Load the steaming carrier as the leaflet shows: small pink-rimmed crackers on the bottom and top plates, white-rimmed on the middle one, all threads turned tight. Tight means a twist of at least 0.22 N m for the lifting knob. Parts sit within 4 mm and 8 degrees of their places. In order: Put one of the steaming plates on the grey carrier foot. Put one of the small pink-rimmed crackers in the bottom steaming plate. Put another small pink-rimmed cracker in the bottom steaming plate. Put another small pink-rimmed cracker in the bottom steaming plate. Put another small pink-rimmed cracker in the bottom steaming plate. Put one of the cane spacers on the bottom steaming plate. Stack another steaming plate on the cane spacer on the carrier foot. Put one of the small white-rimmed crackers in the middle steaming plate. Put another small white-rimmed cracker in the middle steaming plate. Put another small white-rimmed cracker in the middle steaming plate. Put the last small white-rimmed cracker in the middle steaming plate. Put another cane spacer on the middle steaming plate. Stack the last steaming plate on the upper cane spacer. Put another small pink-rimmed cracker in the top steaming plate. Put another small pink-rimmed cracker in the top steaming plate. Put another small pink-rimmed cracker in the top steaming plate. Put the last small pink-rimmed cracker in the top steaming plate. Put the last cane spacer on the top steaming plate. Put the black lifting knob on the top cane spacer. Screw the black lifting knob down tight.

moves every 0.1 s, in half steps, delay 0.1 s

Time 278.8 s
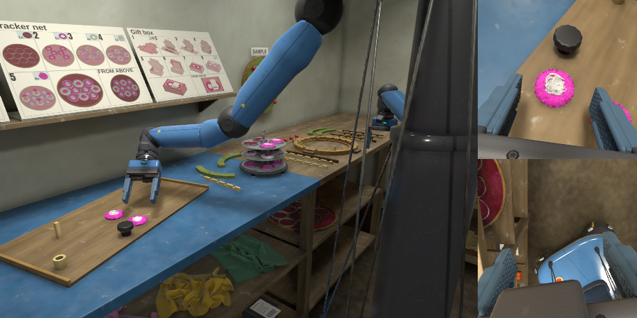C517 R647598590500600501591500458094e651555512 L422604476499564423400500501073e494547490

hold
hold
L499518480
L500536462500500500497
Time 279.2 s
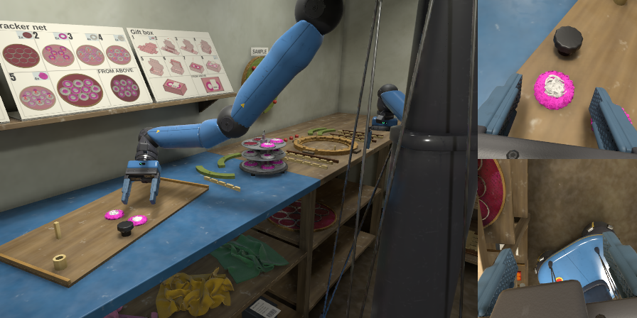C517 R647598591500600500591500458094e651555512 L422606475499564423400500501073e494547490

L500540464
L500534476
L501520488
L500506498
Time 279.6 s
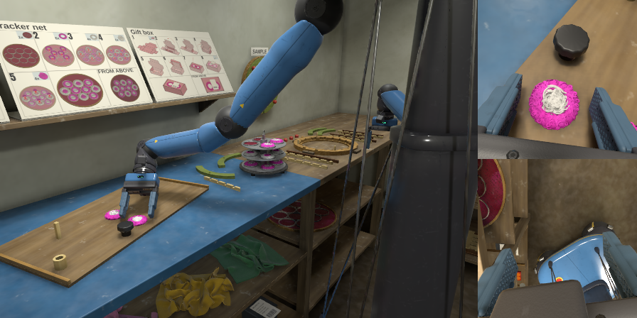C517 R647598590500600501591500458094e651555512 L422613469499564423400500501070e493546488

L500500502500500500497
hold
L500498500500502500497
hold
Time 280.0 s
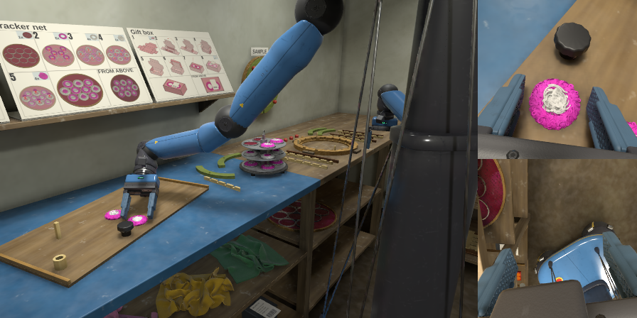C517 R647598591500600500591500458094e651555512 L422613469499564423400500501064e492546488

L500500500500500500497
hold
L500500500500500500497
hold
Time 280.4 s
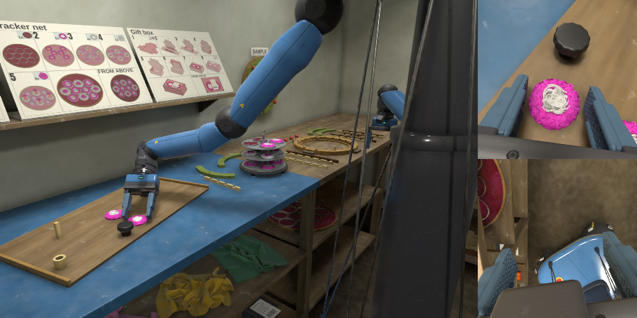C517 R647598591500600500591500458094e651555512 L422613469499564423400500502058e493546488

L500500498500500500497
hold
L500498500500500500497
hold
L500500500
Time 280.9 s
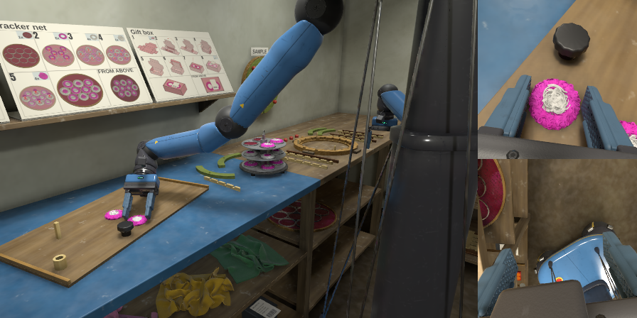C517 R647598590500600501591500458094e651555512 L422613469499564423400500502055e493546488

L502496500
L502478504502498502500
L505462510506494504500
L510468525511486511500
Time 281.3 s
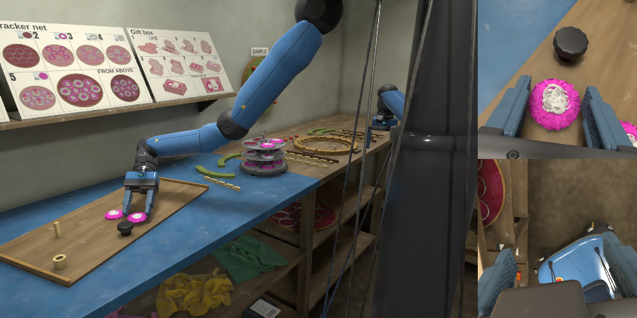C517 R647598591500600500591500458094e651555512 L423609470499566425400499500055e495548487

L514482539517478515500
L515494547519474517500
L515498549521474517500
L515498551521474515500
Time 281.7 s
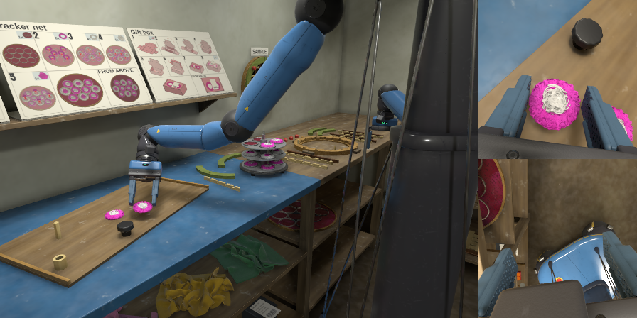C517 R647598591500600500591500458094e651555512 L426606480503576435403487481055e497550488

L513498551521474513500
L513498553521472513500
L513498555521472513500
L515498555521472511500
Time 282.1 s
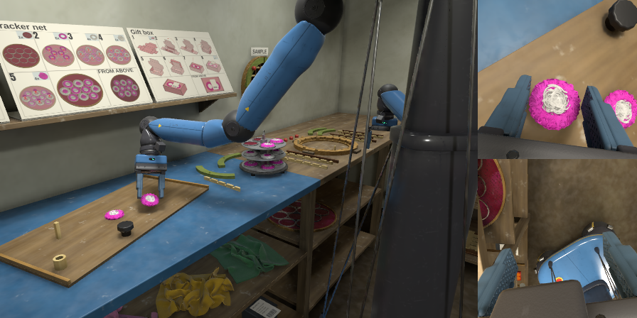C517 R647598590500600501591500458094e651555512 L429606492506586449411482459055e498550489

L514498557521472509500
L514496559521472509500
L516494559522470507500
L518492559522470505500
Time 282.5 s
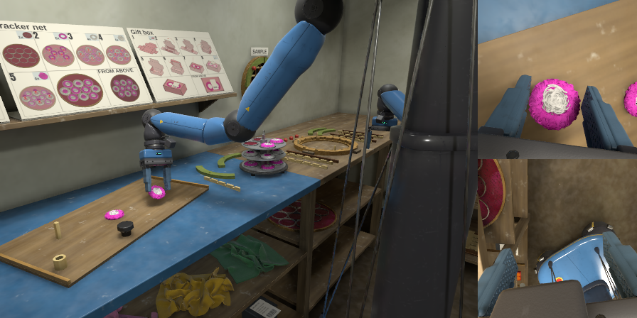C517 R647598591500600500591500458094e651555512 L432605503509592463421484440055e499550490

L518490561520470505500
L518490561520470503500
L520488563520470499500
L522486564520468497500
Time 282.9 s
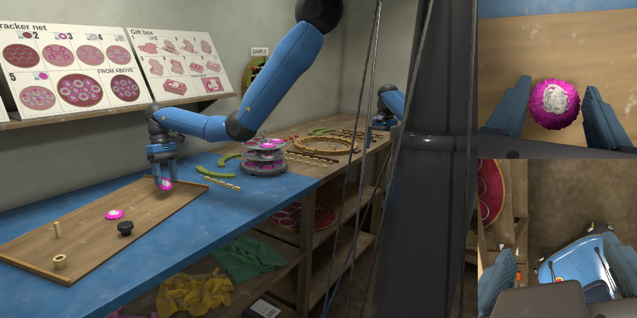C517 R647598591500600500591500458094e651555512 L436603517513597480438492422055e499550492

L522486564520468497500
L524484566520468497500
L528482566518468495500
L530480566517470491500
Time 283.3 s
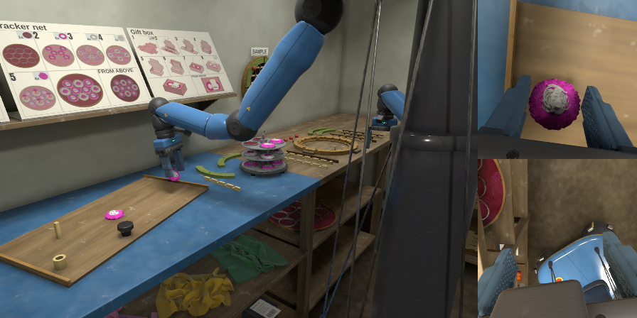C517 R647598590500600501591500458094e651555512 L442600533518598500462507408055e501550494

L532478566517470489500
L536476566517468487500
L538476565515468485500
L542476565513470481500
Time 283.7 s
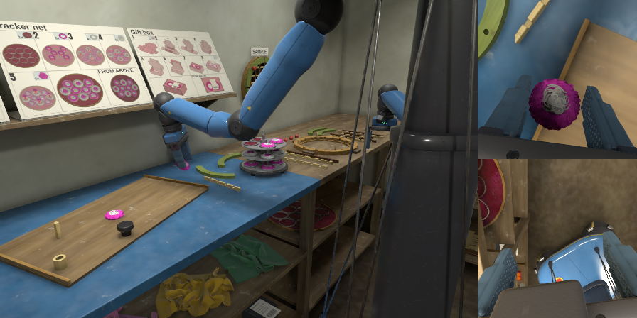C517 R647598591500600500591500458094e651555512 L450595548526595517486521403055e502550495

L544474565513472479500
L548474563511472479500
L554474562507474476500
L558474560506476474500
